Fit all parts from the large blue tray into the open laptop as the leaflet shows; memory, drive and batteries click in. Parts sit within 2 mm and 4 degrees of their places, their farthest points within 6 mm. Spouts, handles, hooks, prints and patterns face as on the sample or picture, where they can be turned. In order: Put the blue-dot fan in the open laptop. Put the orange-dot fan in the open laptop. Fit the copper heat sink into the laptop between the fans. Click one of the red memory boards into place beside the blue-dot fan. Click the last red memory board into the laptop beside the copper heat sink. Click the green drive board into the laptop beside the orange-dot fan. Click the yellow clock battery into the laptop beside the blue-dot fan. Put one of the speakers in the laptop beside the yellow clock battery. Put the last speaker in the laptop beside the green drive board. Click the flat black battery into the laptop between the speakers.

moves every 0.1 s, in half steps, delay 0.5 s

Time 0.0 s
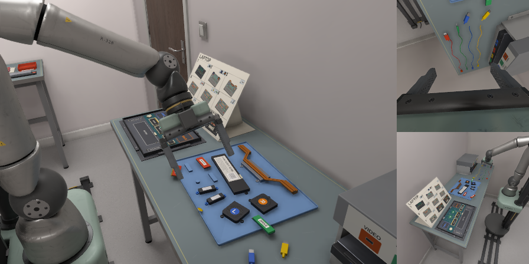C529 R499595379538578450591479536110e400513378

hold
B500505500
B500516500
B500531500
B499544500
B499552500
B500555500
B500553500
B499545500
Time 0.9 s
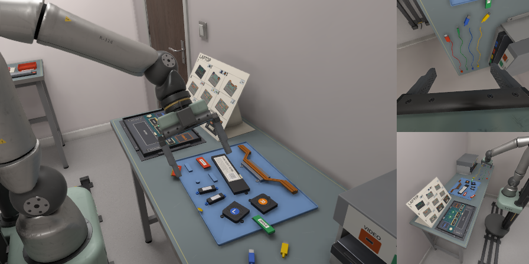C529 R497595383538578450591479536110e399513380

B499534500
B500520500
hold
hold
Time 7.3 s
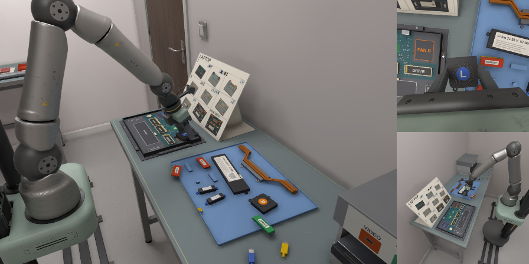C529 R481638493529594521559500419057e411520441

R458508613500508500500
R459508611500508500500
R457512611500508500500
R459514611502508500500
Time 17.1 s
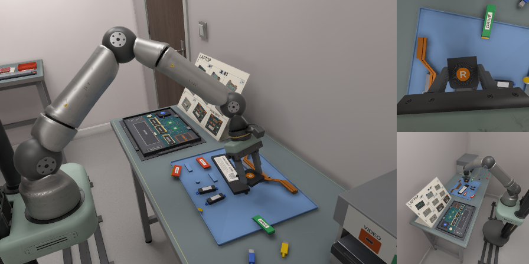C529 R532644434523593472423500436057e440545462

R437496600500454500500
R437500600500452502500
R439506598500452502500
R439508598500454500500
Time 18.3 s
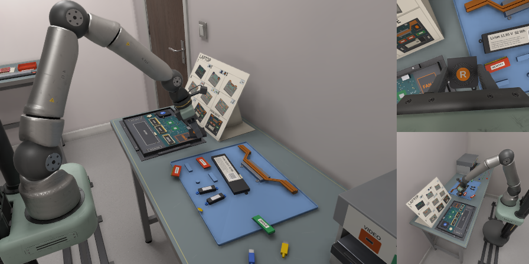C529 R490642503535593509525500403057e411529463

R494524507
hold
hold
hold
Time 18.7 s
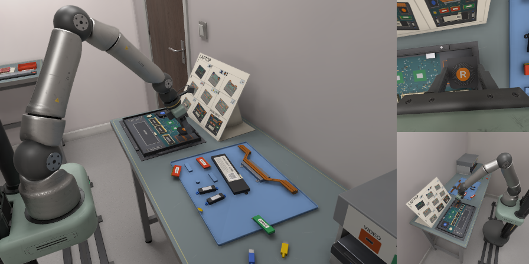C529 R479651522532594515542500409057e410535471

R500500500
hold
R500502500497500505500
R500504500493502513500
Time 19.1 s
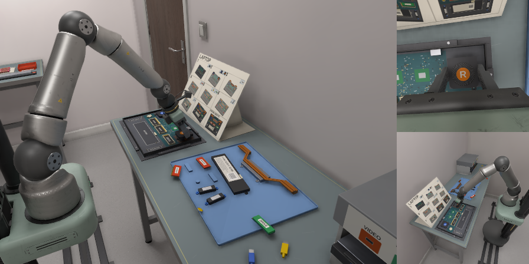C529 R478655523532593515543500410057e410536473

R500504500492502515500
hold
R498502500
R499506498
R500508498
R502508500
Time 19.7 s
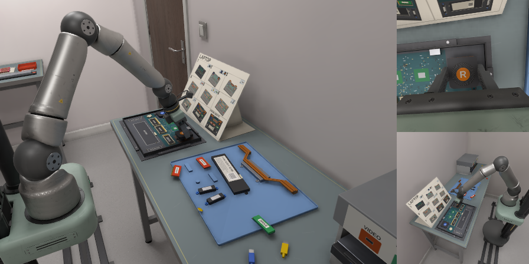C529 R478656523528595512542499409057e412537473

R500510500
R500510500
R498510500
hold
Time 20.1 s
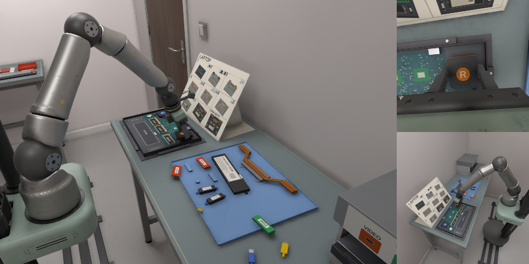C529 R477657523525596511542499409057e414538473

hold
R498502500
R498494500
R500488500
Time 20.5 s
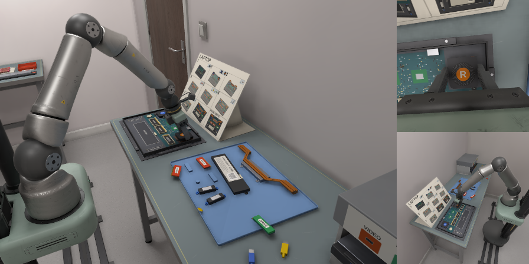C529 R478658523525596512542500409057e414539474

R500484500
R500490500
hold
hold
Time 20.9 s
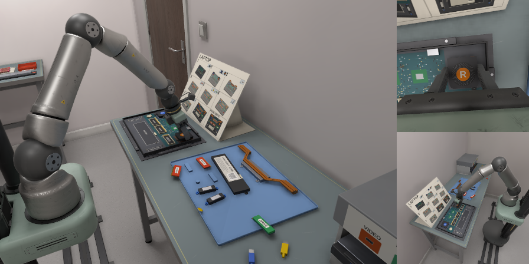C529 R477658523525596511542500409057e414538474

R502500500504498491500
R502500500510498486500
R500500500509498490500
R502502500
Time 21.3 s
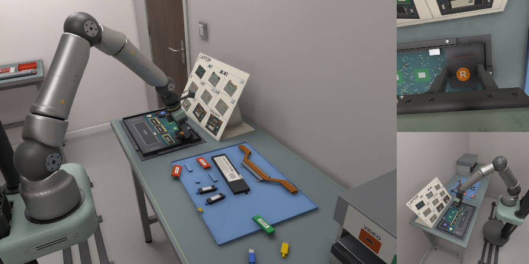C529 R477656523525596511542499409057e414538473

R500504500
R500506500
R500508500
R500510500
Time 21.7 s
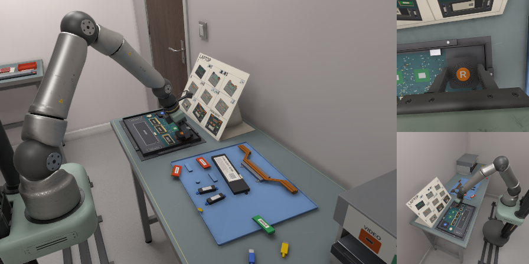C529 R478656523531594516543501410057e411536472

R500510500
R500508500
R500506500
hold
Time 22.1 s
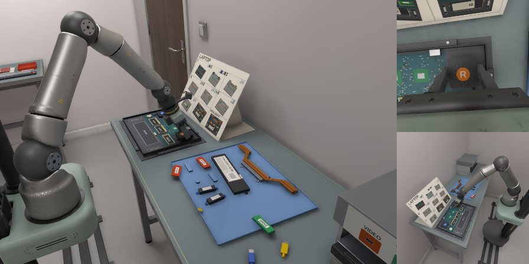C529 R478657523531594516543501410057e412537473

hold
R500502500500500500510
R500500500500500500508
hold
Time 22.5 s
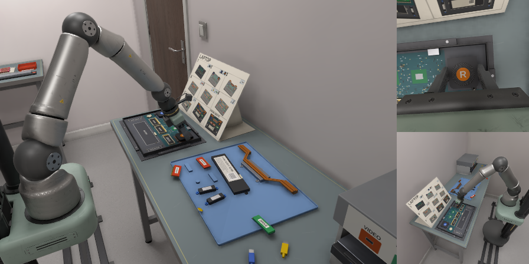C529 R478658523532594516543501410057e412538474

hold
hold
hold
R503480497
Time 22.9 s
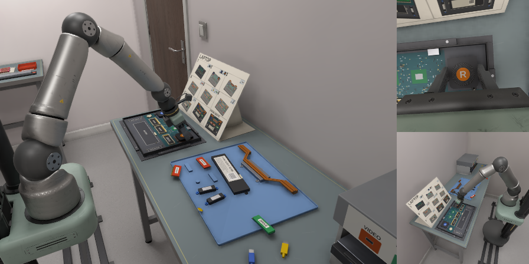C529 R478659523532594515543500410066e412538474

R508462492500498500487
R529452474501492502500
R552456453499482504500e543472440
R573464435496462501500e563478427
R581476427491444494500
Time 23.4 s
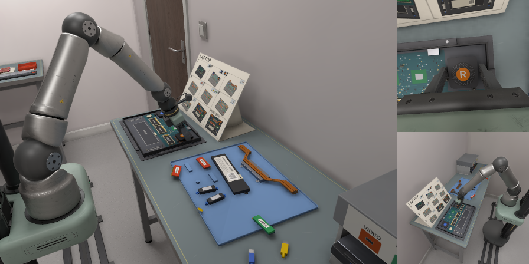C529 R478657523532594516543500410065e412537473

R587484420485434486500
R583490421478430480500
R582496423475430477500
R584500424474432479500
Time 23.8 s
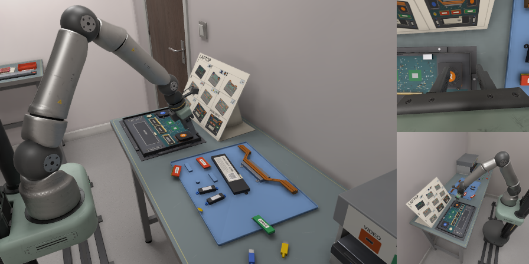C529 R488647514528594519557500418052e420531460

R584502424476432488500
R580506425480432497500
R574510431491434512500e585544422
R568512438502438527500
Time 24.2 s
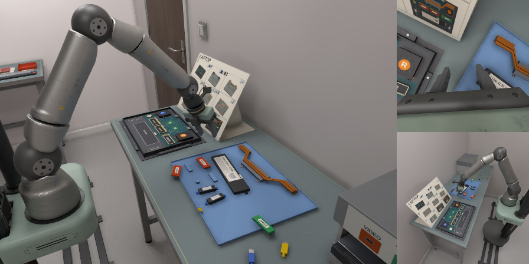C529 R504645498529594520586483453052e430531449

R568516440511446538500
R564520439517458539500
R549528452516474528500
R532534469511488515500
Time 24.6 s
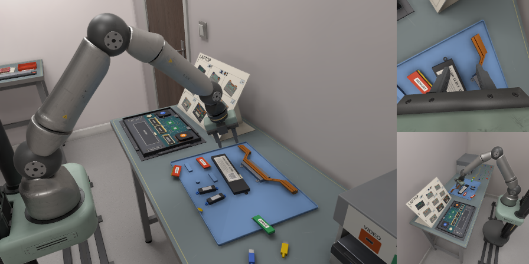C529 R524646479520596520597477512052e448538430

R515522487505496505500
R505508495
R500500500
hold
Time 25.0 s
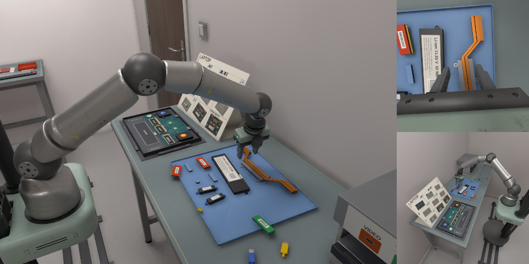C529 R537651466487594532591499541052e468560415

R500502500
R500516500
R500532500
R500532500
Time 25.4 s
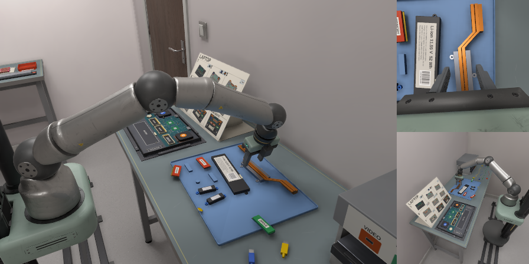C529 R539654464484593534590500543052e471565414

R500522500
R500510500
hold
R500500500500500500479
hold
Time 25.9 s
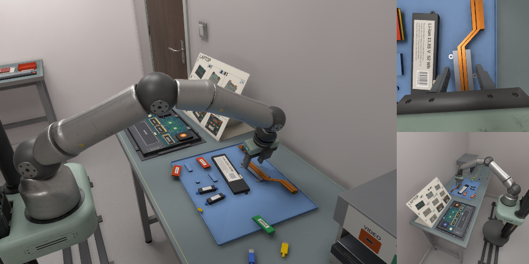C529 R540658464484593534590500543052e472567414

hold
hold
hold
hold
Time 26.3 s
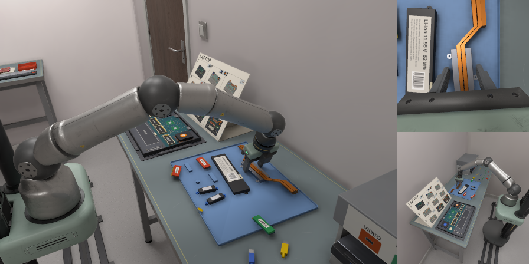C529 R539660464484593534590500543050e473568414

R500482502
R492462506
R473442516
R450434529
R428438542
R411450553
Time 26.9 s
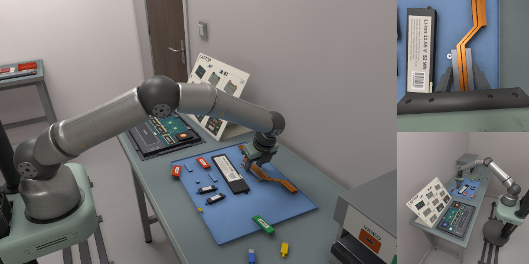C529 R540659465484593534590500543039e472567414

R403462559
R403470563
R405478568
R406482572
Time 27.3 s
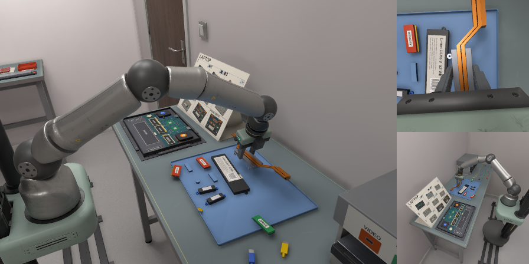C529 R529646471484593534590499543039e464554415

R409486577
R415492580
R420496586
R423498590
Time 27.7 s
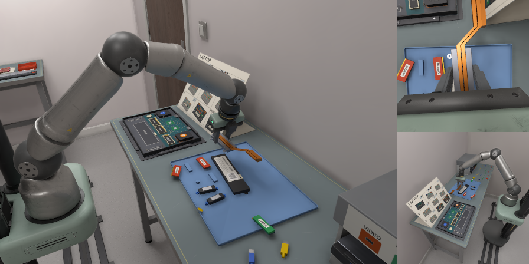C529 R511639483484593534590500543039e455543418

R426504595
R433508597
R439512600
R443518601
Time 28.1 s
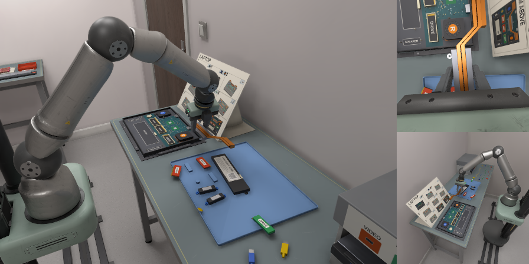C529 R489637504484593534590500543039e446535428

R446524602
R453530602
R459540593
R465550578
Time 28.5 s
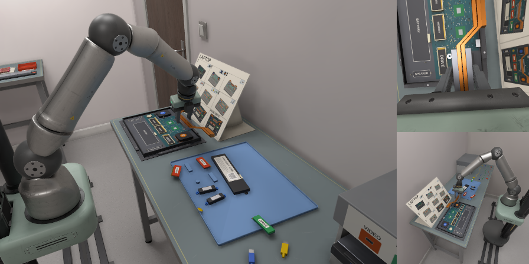C529 R474639526484593534590500543039e443536441

R478550550
R490544522
R497524505
hold
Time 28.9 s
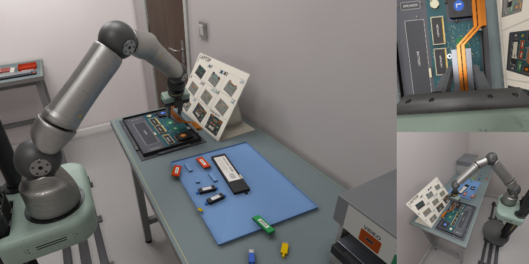C529 R464644546484593534590500543039e443542453

hold
hold
hold
hold
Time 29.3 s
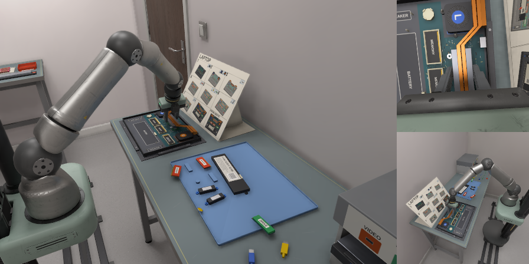C529 R460655556484593534590500543039e444550464

R502506500
R502512500
R500514500
R500510500
R500510500
R500508500
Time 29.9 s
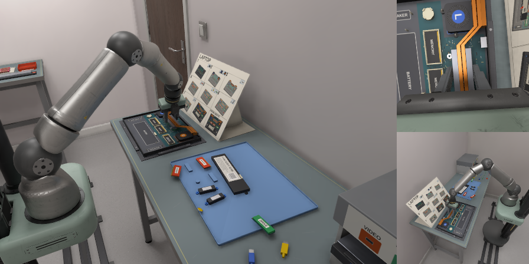C529 R460655555484593534590500543039e444551464

R500504500
hold
hold
R500502500500500500510
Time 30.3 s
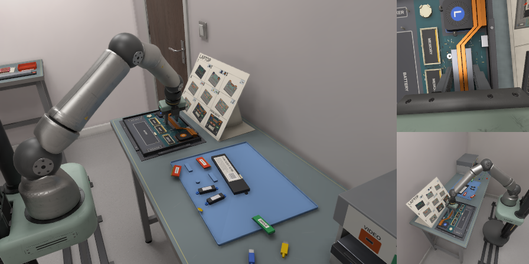C529 R460658556484593534590500543039e445552465

R500500500500500500507
hold
hold
hold
hold
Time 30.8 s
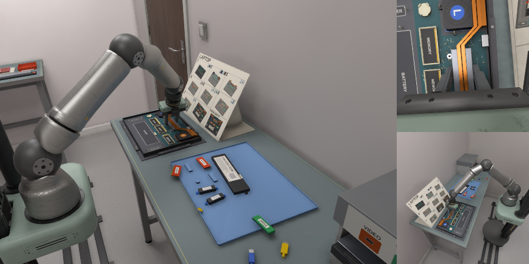C529 R460658556484593534590500543039e445552465

R501482496
R505462489500502498500
R517454465498508491500
R531458440496518485535
R540466419493536478500
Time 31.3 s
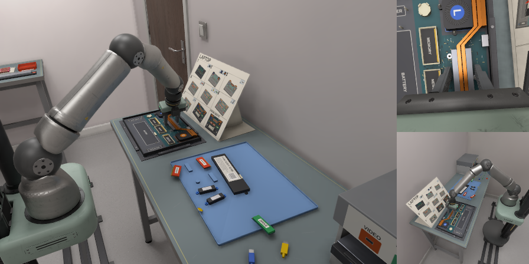C529 R460658556484593534590500543046e445552465

R544476410492552473500
R545482408497562479500
R546488404503568488500
R550494397506570501500
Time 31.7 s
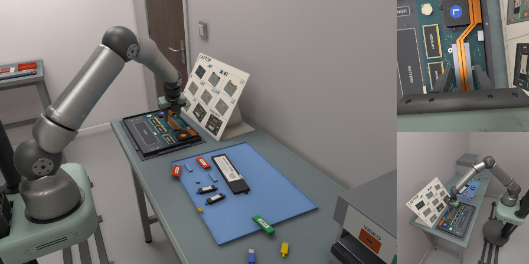C529 R464650548493594534593494536064e440543460

R552496395508570510500
R554498394509570513500
R550500395511570513500
R550504395511570513500
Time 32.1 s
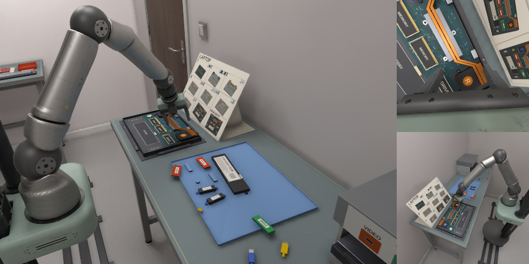C529 R474645527521594528598481492081e423530455

R552508395510568511500
R549512399507556506500
R545518408504540499500
R535526430503524497500
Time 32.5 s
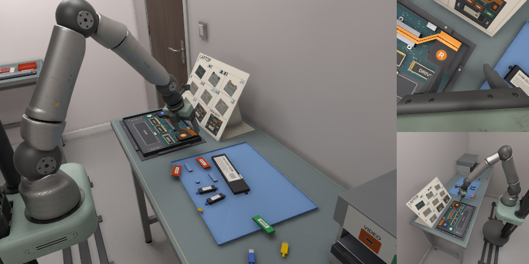C529 R483645506526594523584490446081e421526450

R521530458500510498500
R509518480
hold
R500500500
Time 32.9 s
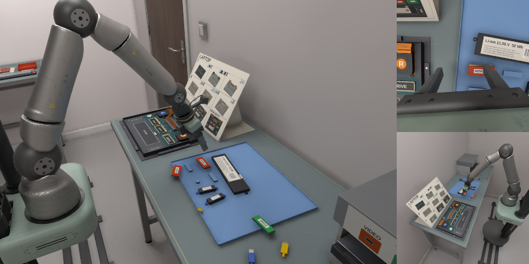C529 R495647480531594517548500412081e423525443

hold
hold
hold
R500518500
